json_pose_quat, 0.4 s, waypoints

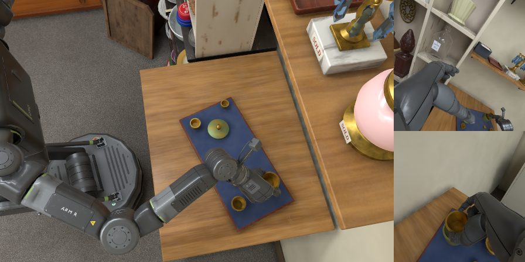R 676 -458 115, 56 15 -81, 25 -97 0, 33, tips 15 15 124, 16 80 125, 6 45 62, -10 43 56, -22 42 51. L 383 154 548, 42 -83 -36, -90 -43 -6, 96, tips 15 12 123, 21 -106 124, 4 -106 125, -13 -107 122, -28 -104 102. Camera 389 -572 1041, 14 35 -93, 93 -36 1
{"right": {"position": [0.676, -0.458, 0.115], "rotation": [0.040, -0.944, -0.122, -0.303], "gripper": 0.033, "thumb": [0.015, 0.015, 0.124], "index": [0.016, 0.080, 0.125], "middle": [0.006, 0.045, 0.062], "ring": [-0.010, 0.043, 0.056], "little": [-0.022, 0.042, 0.051]}, "left": {"position": [0.383, 0.154, 0.548], "rotation": [0.279, 0.689, -0.454, 0.490], "gripper": 0.096, "thumb": [0.015, 0.012, 0.123], "index": [0.021, -0.106, 0.124], "middle": [0.004, -0.106, 0.125], "ring": [-0.013, -0.107, 0.122], "little": [-0.028, -0.104, 0.102]}}

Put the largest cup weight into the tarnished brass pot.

{"right": {"position": [0.685, -0.453, 0.099], "gripper": 0.017, "thumb": [0.019, 0.036, 0.120], "index": [0.018, 0.059, 0.122], "little": [-0.021, 0.041, 0.051]}, "left": {"position": [0.383, 0.155, 0.548], "rotation": [0.280, 0.689, -0.454, 0.491]}}
